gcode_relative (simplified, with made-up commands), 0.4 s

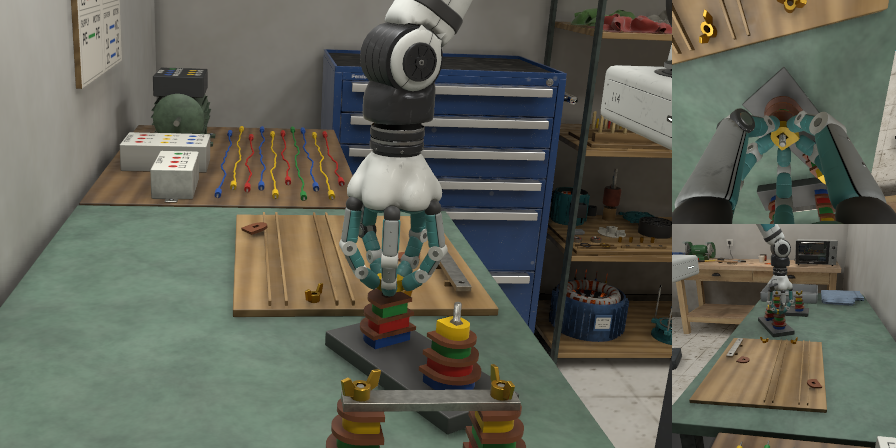R 518 194 105, -2 0 -100, -42 91 0, 29, tips 0 -22 146, 19 -7 146, 13 18 145, -13 19 146, -19 -7 146. Base. Camera 671 1071 451, -9 -95 -31, -100 9 4

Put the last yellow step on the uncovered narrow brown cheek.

G91 G1 X-0.1 Y-0.3 Z-7.9 A0.0 B0.0 C0.0 S14.8
M100 (thumb) 1.0 -7.0 3.5
M100 (index) 8.8 0.3 4.9
M100 (ring) -2.3 9.8 5.8
M100 (little) -6.6 -0.7 3.6
